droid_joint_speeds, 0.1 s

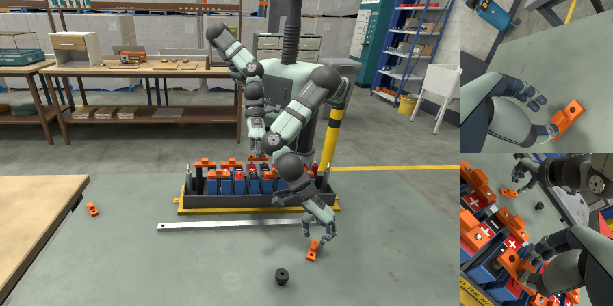R joints 131 -5 64 103 38 1 -21, 429 143 164, 1 -1 -100, 71 71 0, 9, tips 13 27 104, 20 49 105, 6 48 105, -8 36 46. L joints 113 15 16 70 68 -25 55, 530 412 58, 1 0 -100, 25 -97 0, 28, tips 12 -19 105, 20 -59 106, 5 -60 105, -9 -33 56. Torso joints 786. Base. Camera 1062 576 572, -66 -58 -47, -67 74 2

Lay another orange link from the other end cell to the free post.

[0.01, -0.06, -0.05, 0.09, -0.08, 0.26, -0.14, 1.00, 0.000, 0.000, 0.000, 0.000, 0.000, 0.000, 0.000, 0.000, 0.000, 0.000, 0.000, 0.000, -0.10, 0.01, -0.01, -0.06, -0.06, 0.04, 0.02, 0.66, 0.000, 0.000, 0.000, 0.000, 0.000, 0.000, 0.000, 0.000, 0.000, 0.000, 0.000, 0.000, 0.000, 0.000, 0.000, 0.00]
